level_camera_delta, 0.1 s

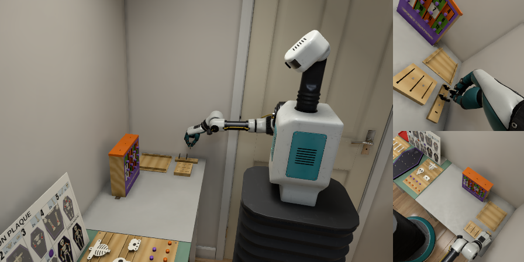R 5 707 1478, -13 97 20, -98 -15 12, 0, tips 15 41 124, 24 54 126, 6 55 125, -10 40 63, -21 40 57. Base. Camera 831, 2 39 92, 100 -5 0

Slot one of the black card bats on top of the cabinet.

R456473473500503509500t502515494i498493497m500493497r500500499l500500498 B500500500
